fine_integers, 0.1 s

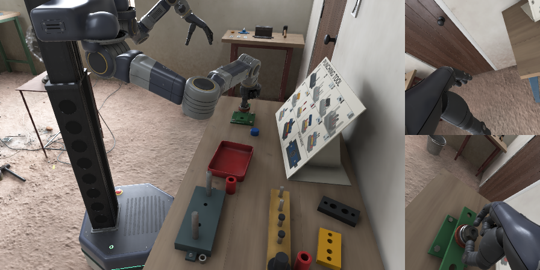R 566 -40 891, 0 0 -100, 47 88 0, 18, tips 17 24 106, 17 70 108, 7 44 69, -10 41 62, -22 40 56. L 425 337 1053, 0 0 -100, -100 0 0, 96, tips 15 12 123, 21 -106 124, 4 -106 125, -13 -107 122, -28 -104 102. Base. Camera 227 -1031 1425, 13 82 -55, 99 -15 0
56643,-3983,89140,7581,30456,-56,1768,1674,2443,10643,1720,7008,10758,663,4414,6893,-962,4087,6165,-2164,3975,5584,42517,33683,105269,22192,-22178,5,9600,1508,1202,12308,2107,-10566,12423,400,-10620,12530,-1251,-10690,12154,-2811,-10438,10222,0,0,0

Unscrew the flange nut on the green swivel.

56589,-3980,89114,12380,28897,24,1745,1667,2444,10633,1683,6939,10780,663,4393,7273,-964,4110,6436,-2178,4000,5803,42533,33692,105228,22200,-22190,2,9600,1508,1202,12308,2107,-10566,12423,400,-10620,12530,-1251,-10690,12154,-2811,-10437,10222,-7,-7,1
